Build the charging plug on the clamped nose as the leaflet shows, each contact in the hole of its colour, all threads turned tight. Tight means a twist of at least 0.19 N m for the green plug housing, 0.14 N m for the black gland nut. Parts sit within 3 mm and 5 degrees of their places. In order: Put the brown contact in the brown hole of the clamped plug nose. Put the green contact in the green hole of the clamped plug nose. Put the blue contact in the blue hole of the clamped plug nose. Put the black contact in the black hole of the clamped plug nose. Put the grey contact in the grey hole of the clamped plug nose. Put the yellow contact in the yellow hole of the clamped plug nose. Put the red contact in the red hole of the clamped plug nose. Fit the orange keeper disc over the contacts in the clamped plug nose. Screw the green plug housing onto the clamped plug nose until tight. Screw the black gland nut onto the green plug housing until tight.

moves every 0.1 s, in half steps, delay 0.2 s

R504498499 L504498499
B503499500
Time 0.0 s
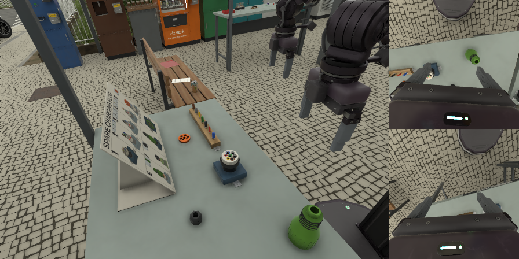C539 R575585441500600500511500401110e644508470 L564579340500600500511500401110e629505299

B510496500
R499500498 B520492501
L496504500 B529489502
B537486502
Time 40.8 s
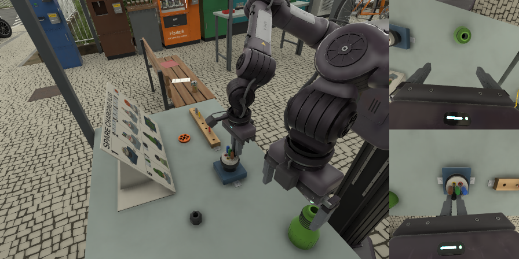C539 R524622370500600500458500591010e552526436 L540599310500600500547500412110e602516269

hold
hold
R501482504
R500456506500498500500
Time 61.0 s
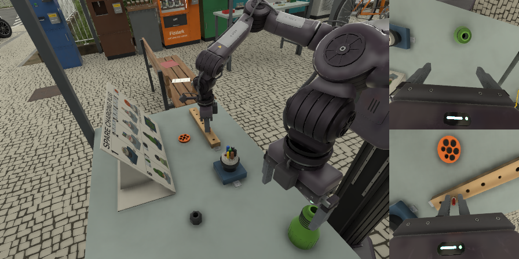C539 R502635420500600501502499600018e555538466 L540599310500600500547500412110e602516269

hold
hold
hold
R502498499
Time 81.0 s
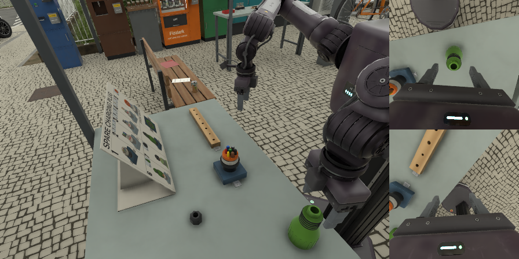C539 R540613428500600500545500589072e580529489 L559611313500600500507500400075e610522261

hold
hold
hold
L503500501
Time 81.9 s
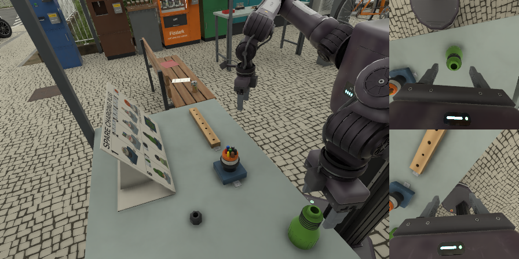C539 R540612428500600500546500589072e580530489 L559611313500600500507500400075e610522261

L502516499
L502532499
L500546500e473524498
L502552499e470532495
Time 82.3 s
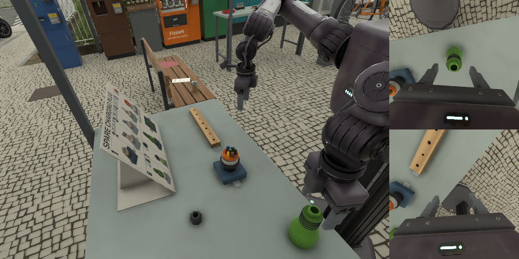C539 R540612428500600500546500589072e580530489 L559614313500600501507501400075e608523261

L502544499e475530497
L503530501e482522498
L503514501e489514500
hold
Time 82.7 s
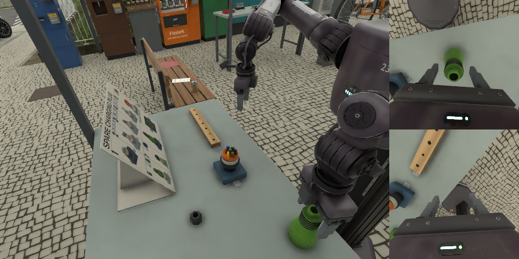C539 R540613428500600500546500589072e580530489 L559624313500600500507500400075e604529259

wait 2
L502500499500500500460
L502500499500500500460
L504500500500500500460
L504498500
hold
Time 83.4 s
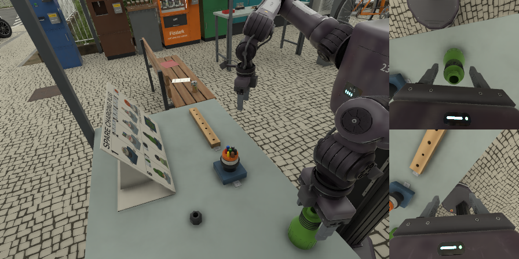C539 R540612428500600500546500589072e580530489 L559625313500600500507500400075e604530259

L502498499500500500460
L502500499500500500460
L502500499500500500490
L503494501500500500490
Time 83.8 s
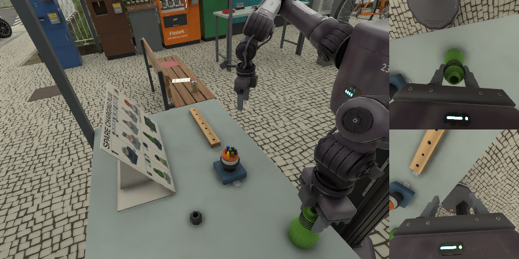C539 R540612428500600500546500589072e580530489 L559625313500600500507500400042e604530259

L501470502500500500490
L498440505
L490418517
L479412534e488452535
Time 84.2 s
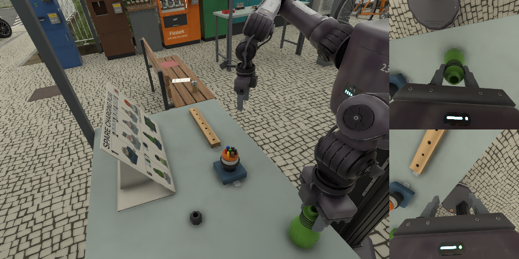C539 R540612428500600500546500589072e580530489 L559620313500600500507500400042e606528259

L464424555e466446555
L453444572
L446464582
L443474585
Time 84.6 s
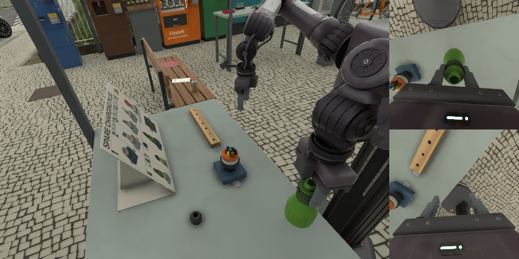C539 R540612428500600500546500589072e580530489 L553603322500600500507500400042e600518269

L443478585e439478585
L441478586e444480591
L443480585e448488592
L443480585e453494594
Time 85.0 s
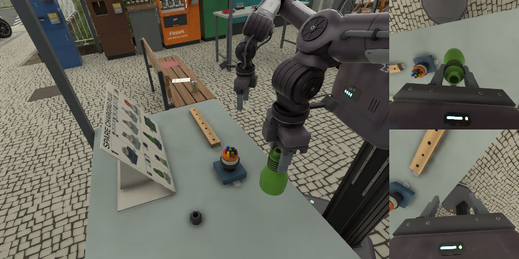C539 R540613428500600500546500589072e580530489 L540598341501600500507500400042e586512287

L443480585e460498600
L444482582
L451496571
L462512556
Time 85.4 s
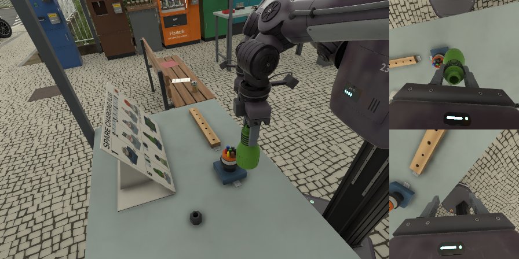C539 R540613429500600500546500589072e580530489 L527594360501600500507500400042e578512309

L480528530
L494534507
L503522497
L505506496
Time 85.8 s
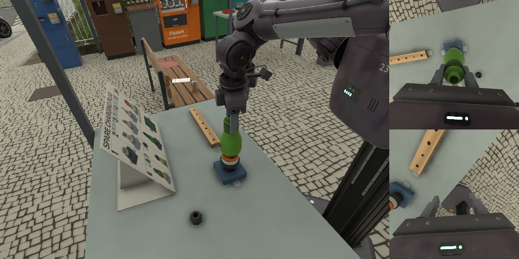C539 R540613429500600500546500589072e580529489 L519598371500600500507500400042e573516317

hold
hold
L504506499
L504514499
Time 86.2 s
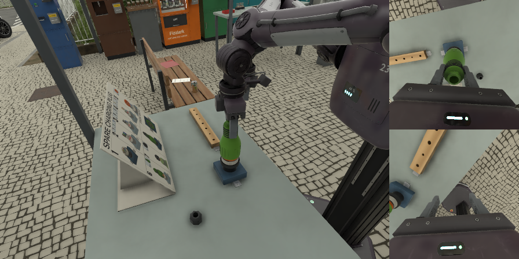C539 R540612428500600500546500589072e580530489 L519600371500600500507500400042e573517317

L504514499
L503512497
L503514497
L504514499
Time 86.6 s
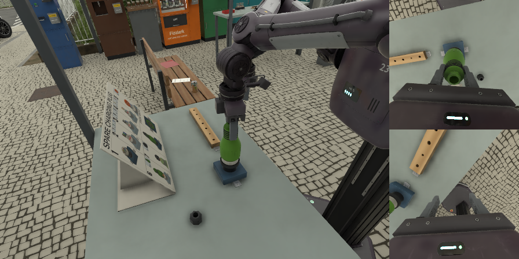C539 R540612429500600500546500589072e580530489 L519603371500600500507500400042e571518316

L504512499
L504510499
L504506499500500500500
hold
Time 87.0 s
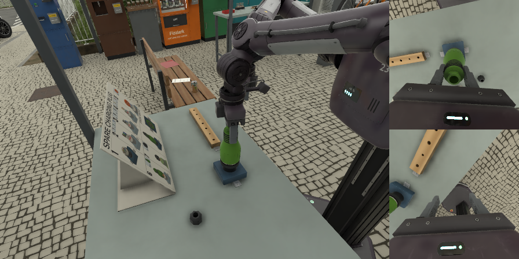C539 R540612429500600500546500589072e580530489 L519606371500600500508500400042e571519316

hold
L504504499500546500500e508488514
L504502499500592500500
L504502499500608500500
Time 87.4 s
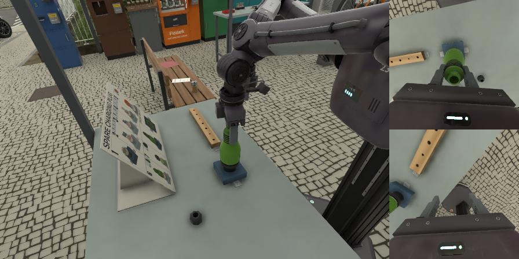C539 R540612429500600500546500589072e580530489 L519606371500600500503500400042e572518317

L504502499499610498500e515476522
L502502499499612498500
L502502499500612500500
L502502499500610500500e520480524
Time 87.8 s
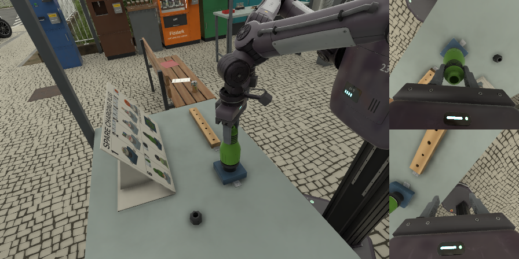C539 R540612428500600500546500589072e580529489 L519606370500600500430500429042e575513320

L502502499500610500500
L502502499500610500500e508494514
L502502499500610500500e495504504
L502502499500610500500e495506504
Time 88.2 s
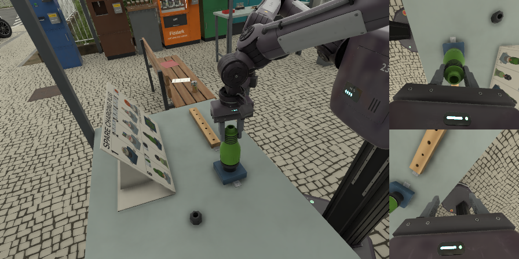C539 R540612429500600500546500589072e580530489 L519606370500600500400500504042e579509324

L502502499500610500500e496506506
L503502501500610500500e493506505
L503502501499610498500e493506505
L503502501499610498500e494506507
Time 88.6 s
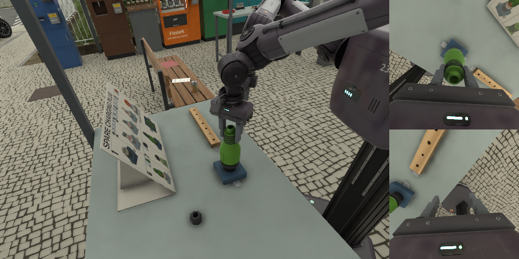C539 R540612429500600500546500589072e580530489 L519606370500600500436500577042e579509324

L503502501499608498500e496506506
L503502501499610498500e497504510
L503502501499610498500e497504510
L504502500500610500500e496504506
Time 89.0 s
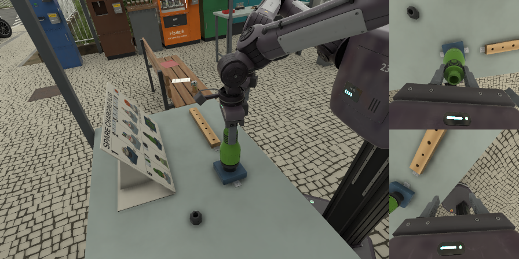C539 R540612428500600500546500589072e580530489 L519606371500600500513500599042e579509324

L504502500500608500500e495504504
L504502500500610500500e495504504
L504502500500610500500e495506504
L504502500500610500500e498504505
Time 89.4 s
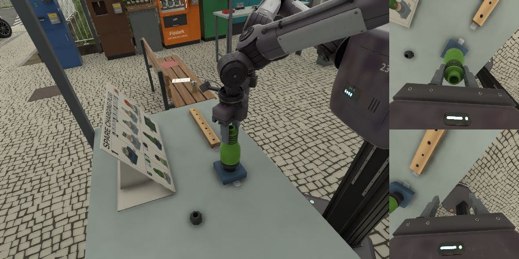C539 R540612429500600500546500589072e580529489 L519606371500600500582500557042e579509325

L504502500500602500500e497504503
L504502500500564500500
hold
hold
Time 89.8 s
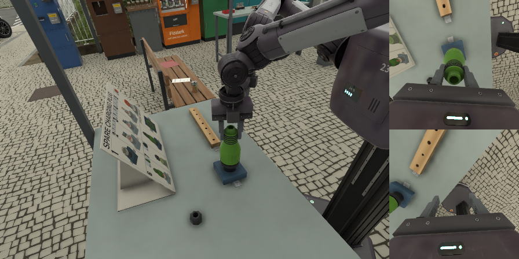C539 R540612428500600500546500589072e580530489 L519606371500600499599500484042e579509325

hold
L502498499500500500500
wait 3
L504498499500500500500
hold
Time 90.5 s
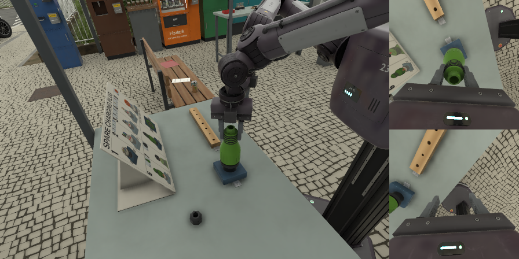C539 R540612429500600500546500589072e580530489 L519606371500600499598500479042e580508325

hold
hold
L502498499500500500510
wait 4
L503500497
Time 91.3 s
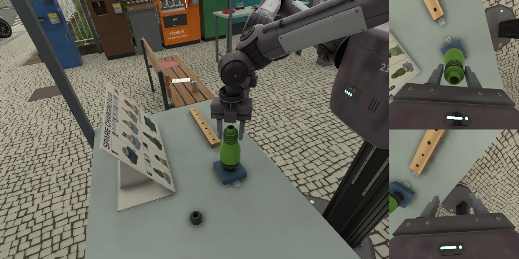C539 R540612429500600500546500589072e580529489 L519606371500600499598500479052e580508325

L503500497500488500500
L503500497502446499500
L503498497503406501500
L503498497501390502500
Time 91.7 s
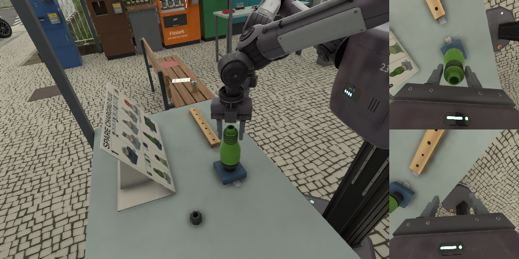C539 R540612429500600500546500589072e580529489 L519606371500600499600500497052e578510324

L501498497500388500500
L504500499500386500500
L504500499500386500500
L504500499500388500500
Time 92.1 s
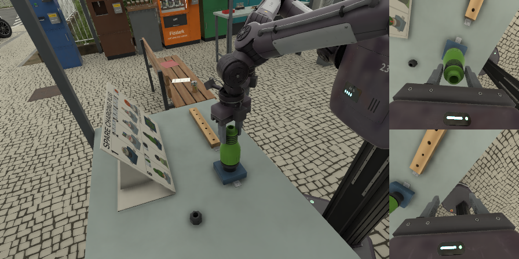C539 R540612429500600500546500589072e580529489 L519606371500600500568500573052e574515319

L503498497500388500500
L501498497498388501500e490516502
L504500499498388501500e497506508
L504498500500388500500e498502507
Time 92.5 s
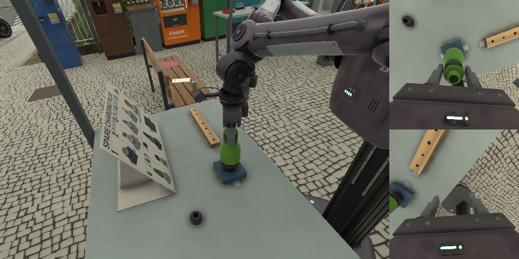C539 R540612428500600500546500589072e580530489 L519606371500600500489500599052e570520317

L504498499500388500500e500500504
L501498497500388500500e498502505
L501500497501388502500e497504503
L504500499501388502500e498502505
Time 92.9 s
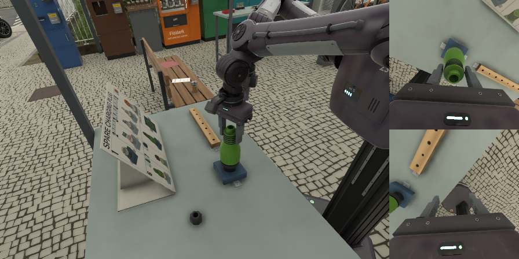C539 R540612429500600500546500589072e580529489 L519606371500600500418501558052e570520317

L504498499500388500500e498502505
L504498499500386500500e496506506
L504500499500386500500e498504505
L503500497500388500500e498502507
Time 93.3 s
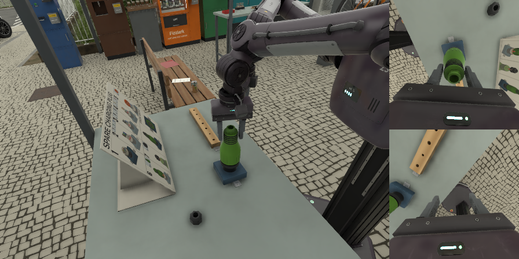C539 R540612429500600500546500589072e580530489 L519606371500600500403500476052e570520317

L503498497500388500500e496504506
L504498499500388500500e497504503
L504498499501398502500
L503498497500438500500
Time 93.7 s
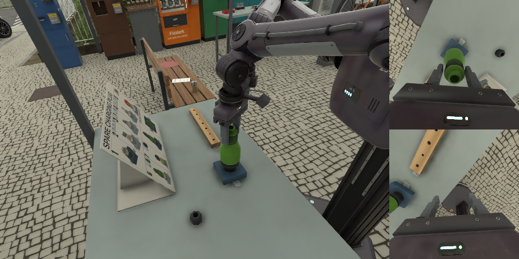C539 R540612429500600500546500589072e580529489 L519606371500600500454500411052e570520317

L501500497500480500500
hold
hold
hold
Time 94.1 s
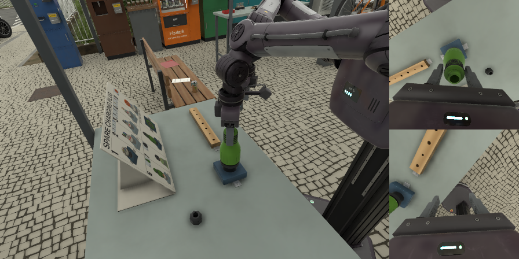C539 R540613429500600500546500589072e580530489 L519606371500600499480500402052e569522316

hold
L505498496
L504498494
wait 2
L502498499500500500460
